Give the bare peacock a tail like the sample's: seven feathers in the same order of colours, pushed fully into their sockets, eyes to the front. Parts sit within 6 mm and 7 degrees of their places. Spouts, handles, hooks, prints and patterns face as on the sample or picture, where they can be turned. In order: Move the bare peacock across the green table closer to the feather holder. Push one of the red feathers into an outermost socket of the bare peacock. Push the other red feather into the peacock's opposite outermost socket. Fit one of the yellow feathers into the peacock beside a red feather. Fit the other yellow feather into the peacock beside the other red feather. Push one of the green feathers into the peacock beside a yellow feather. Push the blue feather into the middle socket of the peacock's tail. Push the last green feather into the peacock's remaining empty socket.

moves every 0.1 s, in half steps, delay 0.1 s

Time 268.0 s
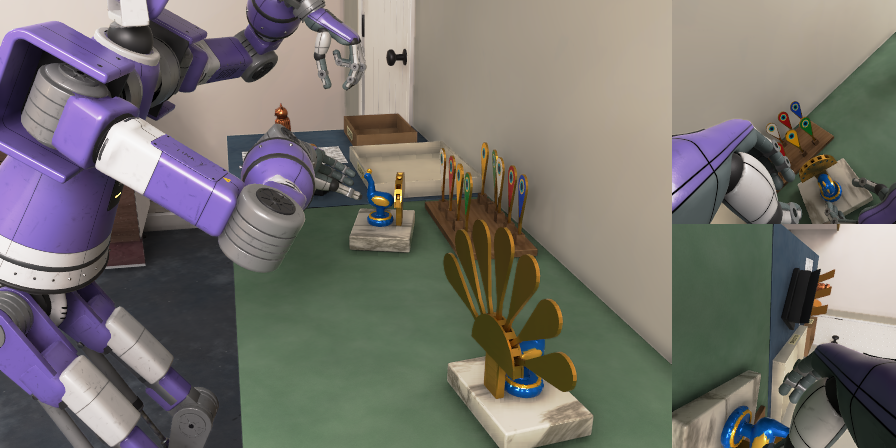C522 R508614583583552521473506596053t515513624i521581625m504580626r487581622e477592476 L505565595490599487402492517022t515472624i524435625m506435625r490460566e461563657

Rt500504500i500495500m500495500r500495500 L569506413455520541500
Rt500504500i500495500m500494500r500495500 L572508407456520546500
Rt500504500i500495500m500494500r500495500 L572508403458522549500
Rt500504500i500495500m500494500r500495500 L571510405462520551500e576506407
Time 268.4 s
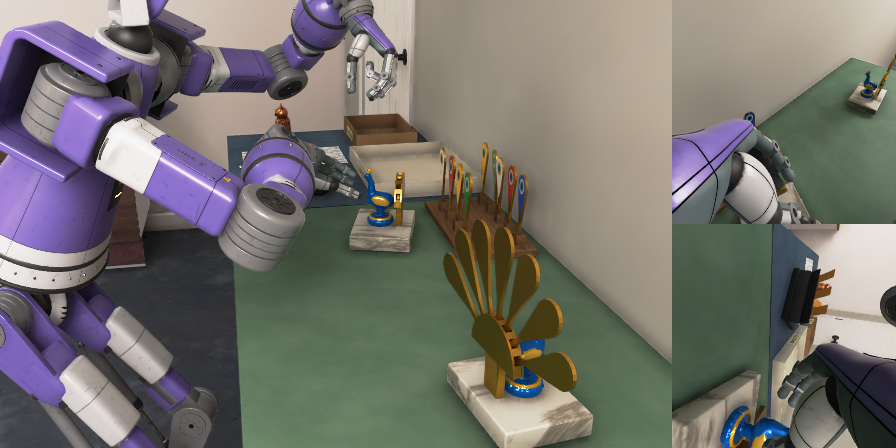C522 R508615583583552521473506596042t515518624i521575625m504574626r488575622e477592476 L518566576458582463411471536022t515472624i524435625m506435625r490460566e480570639

Rt500504500i500495500m500494500r500495500 L570510406466520553500e570492402
Rt500504500i500495500m500494500r500495500 L564510415472518549500
Rt500504500i500495500m500494500r500495500 L553510425479514543500
Rt500504500i500495500m500494500r500495500 L535516450486510531500
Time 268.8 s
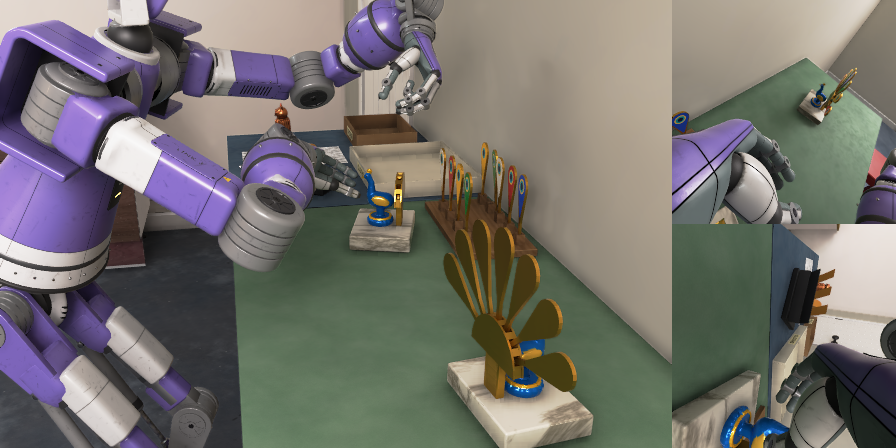C522 R508615583583552521473506596030t515522624i521569625m504566626r488569622e477592476 L530567557427552456433452556022t515472624i524435625m506435625r490460566e493568618

Rt500504500i500495500m500494500r500495500 L520520476493504516500
Rt500504500i500494500m500494500r500495500 L508516492497502507500
Rt500504500i500494500m500495500r500495500
Rt500505500i500494500r500495500
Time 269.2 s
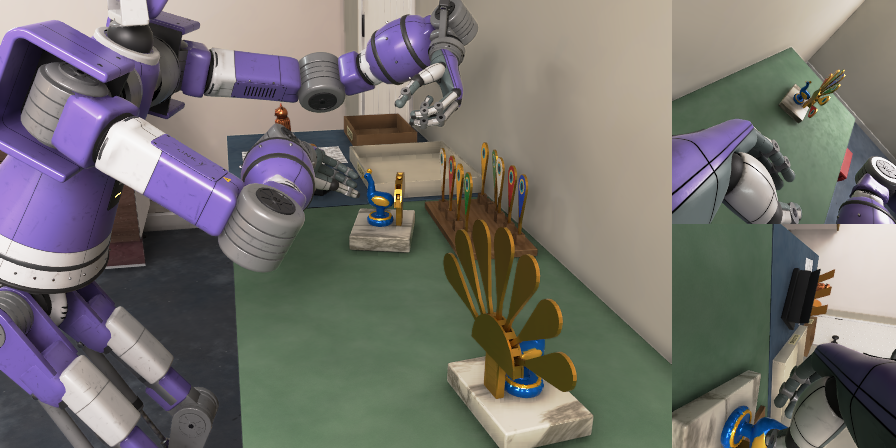C522 R508615583583552521473506596019t516527624i521563626m504559626r488563622e477592476 L534569552419540457441448562022t515472624i524435625m506435625r490460566e495568612

R500500500t499505500i500495500r500495500
Rt499505500
Rt500505500
Rt500505500
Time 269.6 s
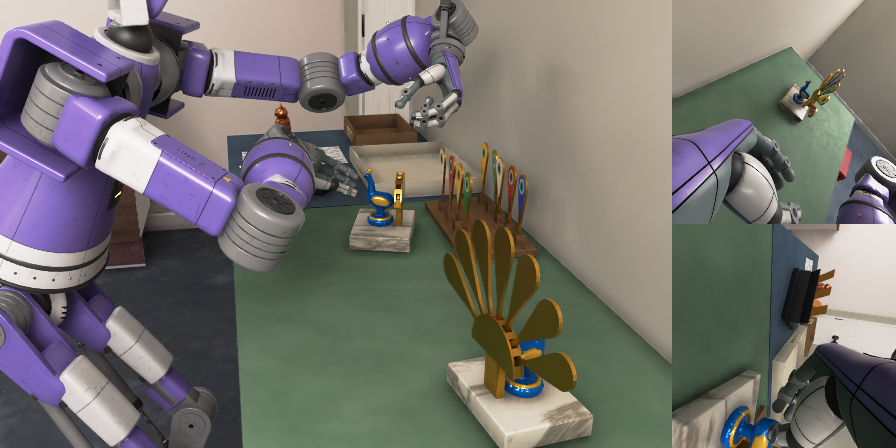C522 R508615583583552521473506596009t515532624i521557626m504557626r488557622e477592476 L534569552419540457441448561022t515472624i524435625m506435625r490460566e495568613

Rt500503499i500498499m500499499 L508504506505496494500
Rt500501500i500499500 L521508512509494484500
Rt500501500i499500500m500500499 L539514522517490471500
Ri500501500 L557520530525484459500
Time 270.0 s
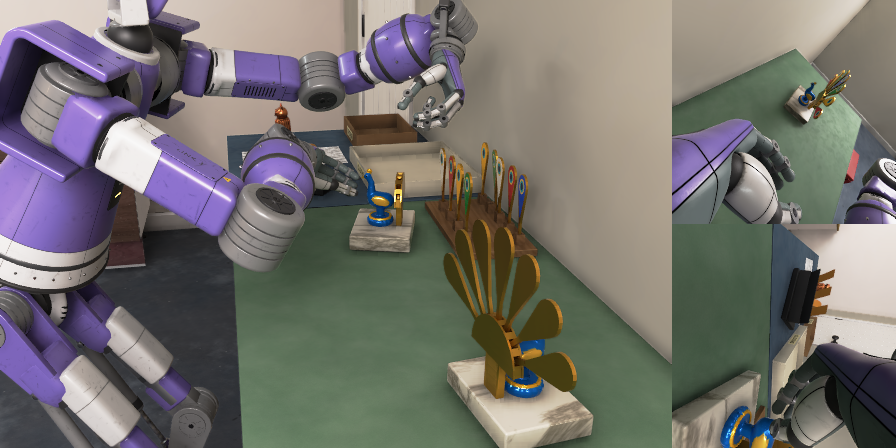C522 R508615583583552521473506596005t515536624i521556625m504556625r488557622e477592476 L537571553424548456436450557022t515472624i524435625m506435625r490460566e495566614

Rm500501501 L570526535535480450500
Rt500501500 L577530539541478448500
L579532539547478449500
L581534538551478450500
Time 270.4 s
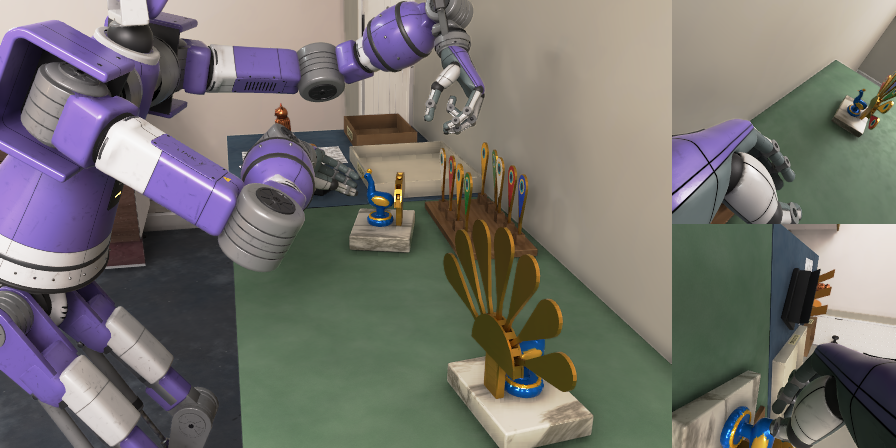C522 R508615583583552521473506596005t515537624i521556625m504557626r488557622e477592476 L552577561451579464414463536022t515472624i524435625m506435625r490460566e494562617

L580534536553478454500
L581538534556478457500
L584538533561478461500
L582540532561478466500
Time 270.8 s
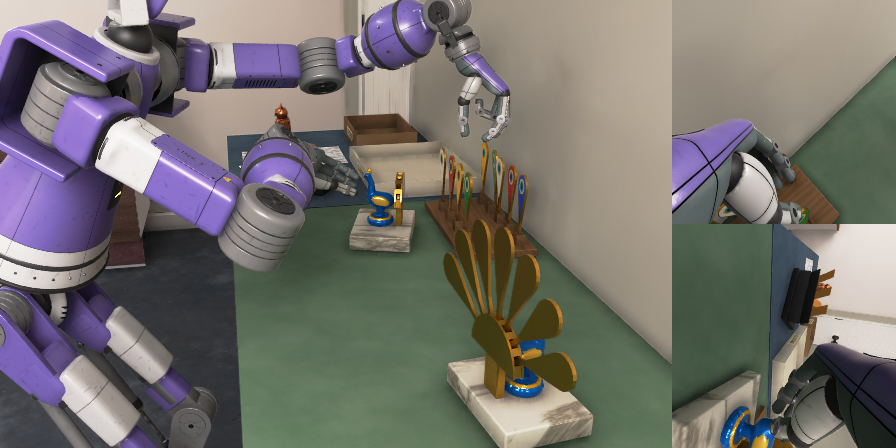C522 R508615583583552521473506596004t515537624i521556625m504557626r488557622e477592476 L570585570483598493402483512022t515472624i524435625m506435625r490460566e496559613

L577542530561480470500e519486438
L567544526559482476500
L545540518545486483500
L521542507529490489500
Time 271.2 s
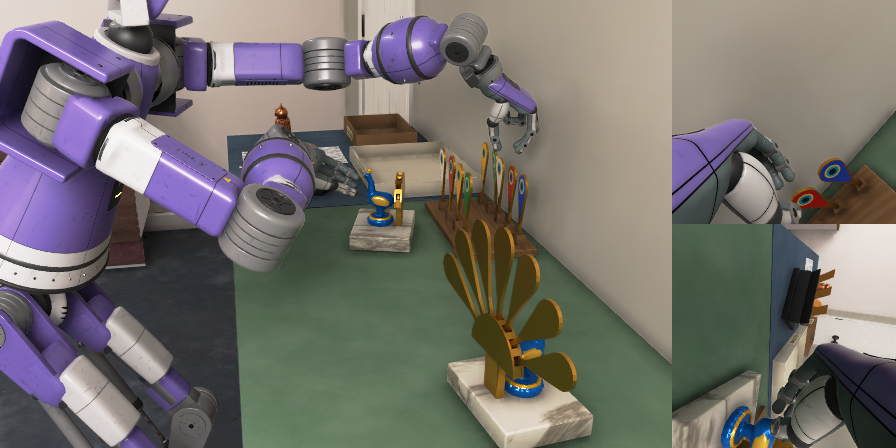C522 R508615583583552521473506596004t515537624i521556625m504557626r488557622e477592476 L585594577499594533400501495022t515472624i524435625m506435625r490460566e499558600

L505530502513496495500
L500516500505498498500
hold
hold
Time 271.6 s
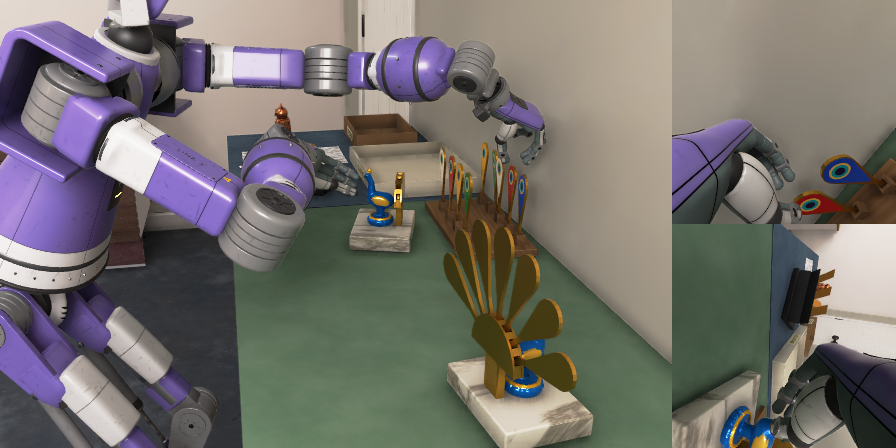C522 R508615583583552521473506596004t515537624i521556625m504557626r488557622e477592476 L587598578501591541400505492022t515472624i524435625m506435625r490460566e499560598

hold
Le501488503
Le499480506
Le499472506
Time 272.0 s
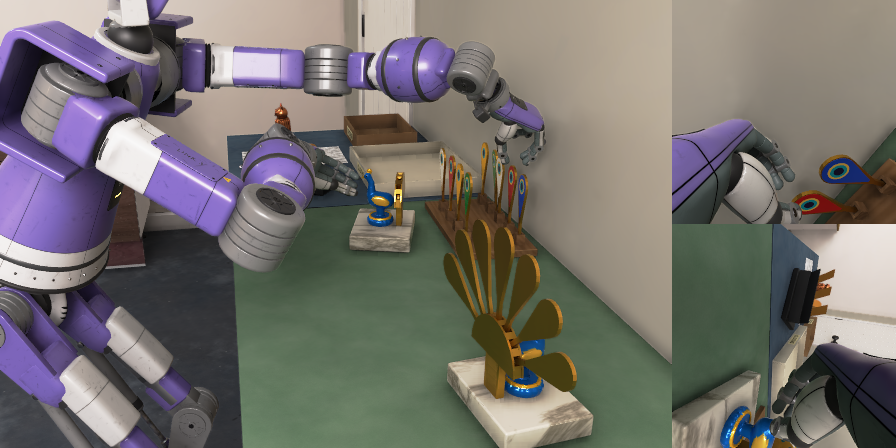C522 R508615583583552521473506596004t515537624i521556625m504557626r488557622e477592476 L587598578501591541400505492022t515472624i524435625m506435625r490460566e499558599

Le501472503
Le499470502
hold
hold
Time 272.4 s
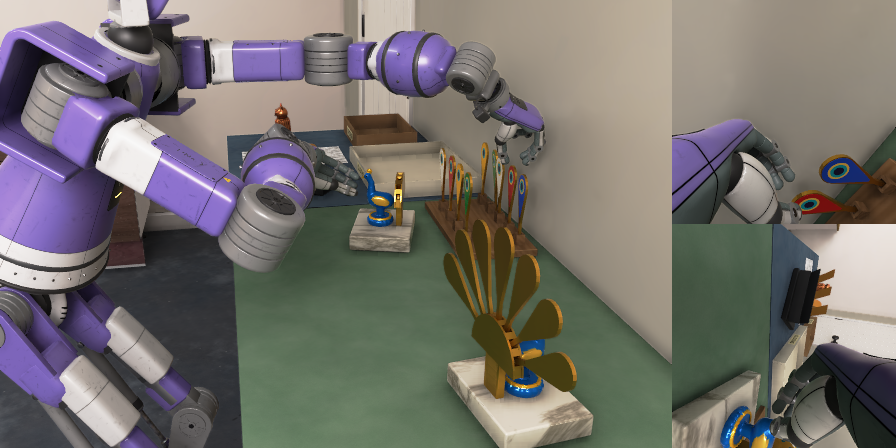C522 R508614583583552521473506596004t515537624i521556625m504557626r488557622e477592476 L587598578501591541400505492022t515472624i524435625m506435625r490460566e499553599

hold
hold
L498518504t500498500i500501501m500502500
L499536508t500495500i500503501m500505500e495510511
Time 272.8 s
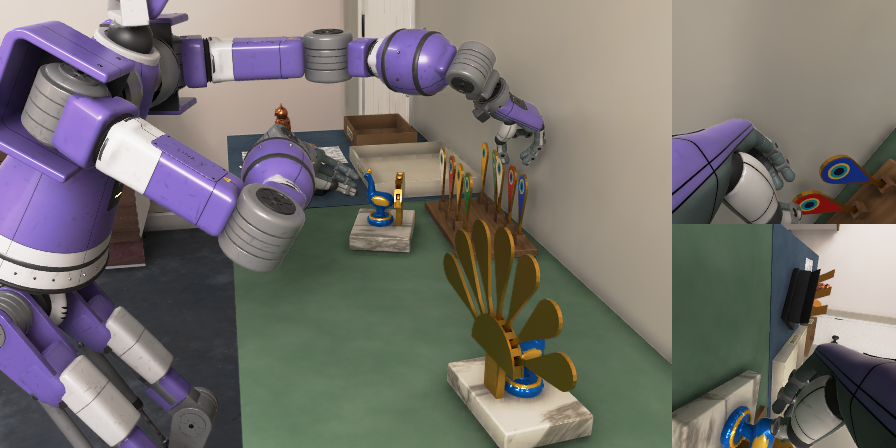C522 R508615583583552521473506596004t515537624i521556625m504557626r488557622e477592476 L586599578501591541400505492022t515472624i524435625m506435625r490460566e499553599

L498546510i500504500
L500540511t500495500i500506500m500505500
L499528506t500495500i500506500m500505500
Li500506500m500505500
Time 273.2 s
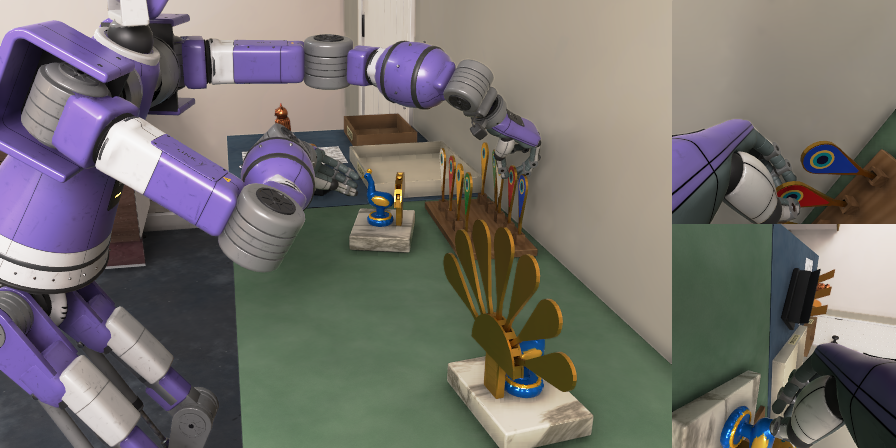C522 R508615583583552521473506596004t515537624i521556625m504557626r488557622e477592476 L586607580501591541400505492010t515466625i524441626m506441626r490460566e499556601

Lt500495500i500507500m500505500
Lt500495500i500507500m500505500
Lt499495500m500505500
Lt500497499i499503499m500501499
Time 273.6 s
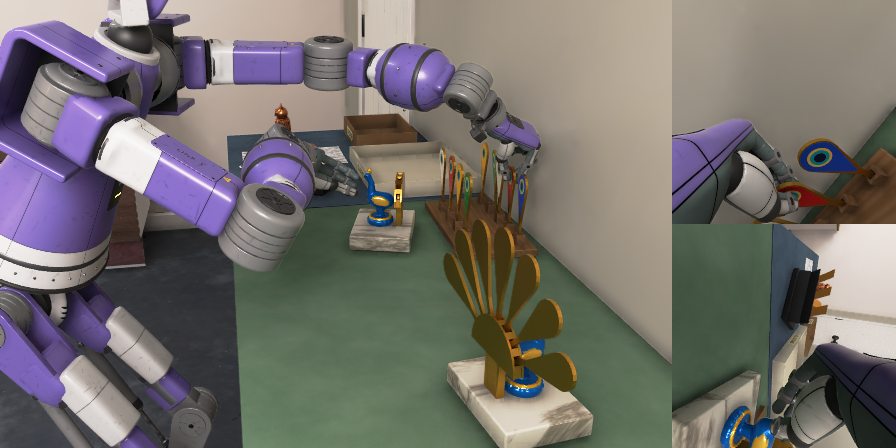C522 R508615583583552521473506596004t515537624i521556625m504557626r488557622e477592476 L586607580501591541400505492001t515463625i524447627m506446626r490460566e499557601

Lt501492497i499504498m500502498r500500498
L500500500t502488495i498505497m500504497r500500497
L500496500t502486495i499503498m500505497
L500480500i499502498r500500497
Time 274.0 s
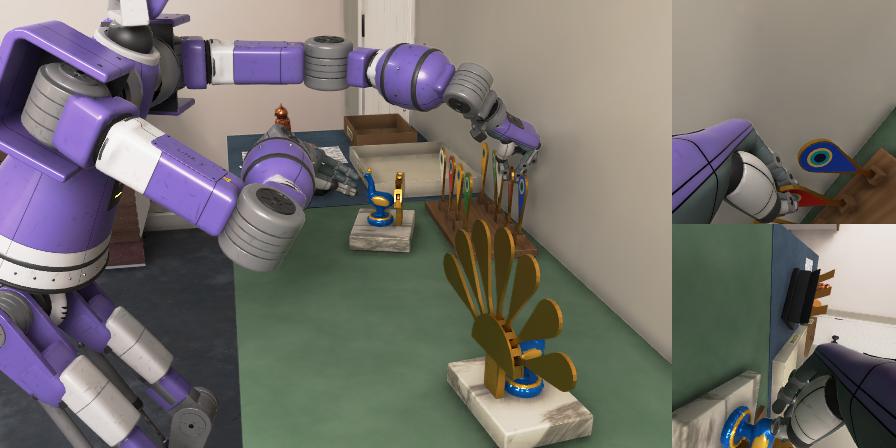C522 R508615583583552521473506596004t515537624i521556625m504557626r488557622e477592476 L586607580501591541400505492000t515463625i523449626m506446625r490460564e499556601

L500460500t502488496i499502498r500500497
L497442503498500499500i499502498
L493432506494502499500i500502498r500500497
L486416518483504499500
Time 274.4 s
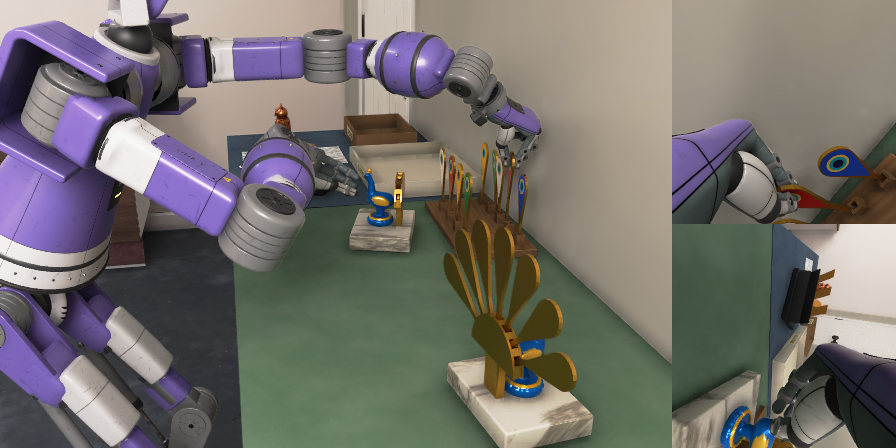C522 R508615583583552521473506596004t515537624i521556625m504557626r488557622e477592476 L586597581501592539400505492000t515463625i523449626m506447625r490460561e499552603

L478402530472506499500i500502498r500499497e475454581
L462404551463508499500
L449412571457510498500
L436442594454510499500i499502498r500499498
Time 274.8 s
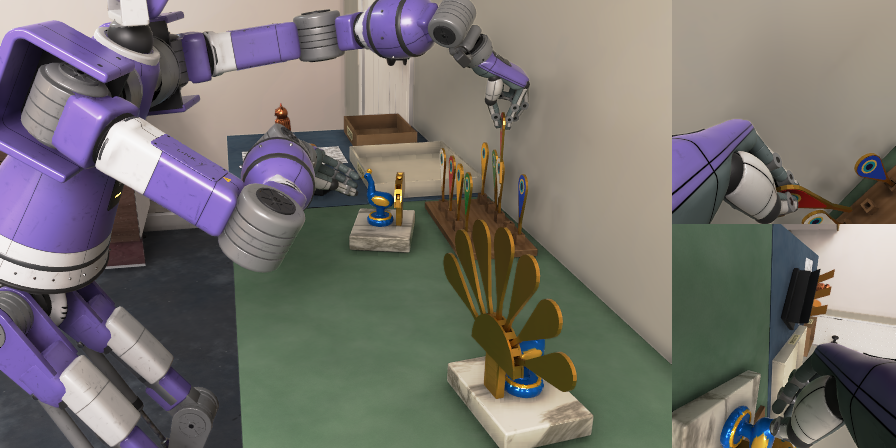C522 R508615583583552521472506596004t515537624i521556625m504557626r488557622e477592476 L579578589504599517400505496000t515463625i524450626m506446625r490459558e492545624

R500502500500502500500 L429470606453510501500
R501512492502510501500 L425488613455510502500
R504518480504520500500 L425490613457510503500i500502498m499504498r500499499
R509514469509540500500 L424492613457510503500e394514591
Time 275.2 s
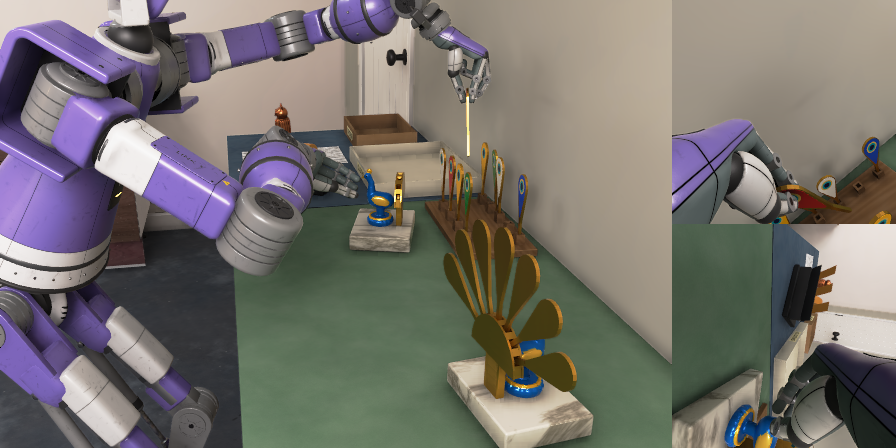C522 R509617581584552516479504598004t515537624i521556625m504557626r488557622e474596476 L564574610504599485400505502000t515463625i523450626m506446625r490458556e473550649

R515500465514558502500 L426498607457510503500
R520488465520566509500e465552539 L432520590457508503500
R526478466526566511500 L438546566456508505500t503487496i499501499
R538482469532560516500 L452572533461508504500
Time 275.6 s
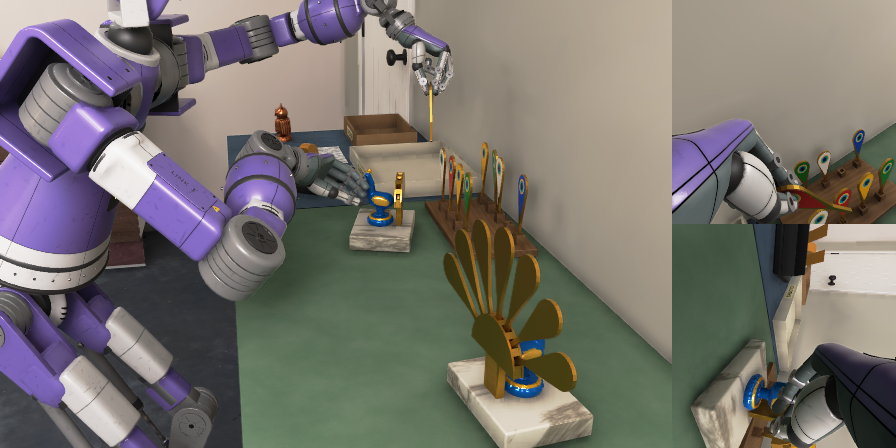C522 R512615573582556488521491597004t515537624i521556625m504557626r488557622e468606482 L550576627501590457400505507000t515463625i524450626m506446625r490457556e454552661

R547498473535554520500 L462590512465508504500
R552528482525534513500 L468592499468508503500
R546560490513516506500 L471590496470506504500
R535564491 L476574496479504504500
